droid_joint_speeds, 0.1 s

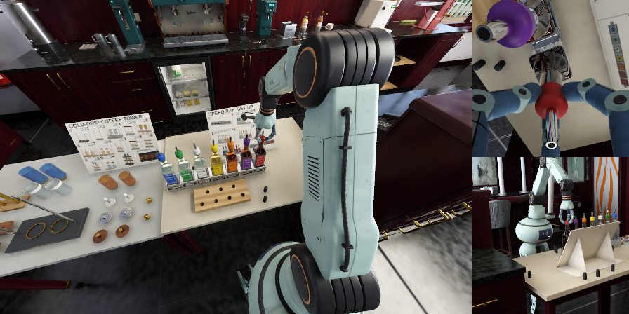R joints 18 28 94 2 53 42, 495 -158 1016, 0 0 -100, 49 -87 0, 23, tips 0 -18 145, 17 11 144, -17 10 145. Torso joints 304. Base. Camera 39 179 1552, 58 -26 -77, -41 -91 0

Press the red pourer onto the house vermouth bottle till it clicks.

[0.00, -0.06, -0.01, 0.00, 0.07, 0.00, 0.86, 0.000, 0.000, 0.000, 0.000, 0.000, 0.000, 0.000, 0.000, 0.000, 0.002, 0.000, 0.000, 0.00]
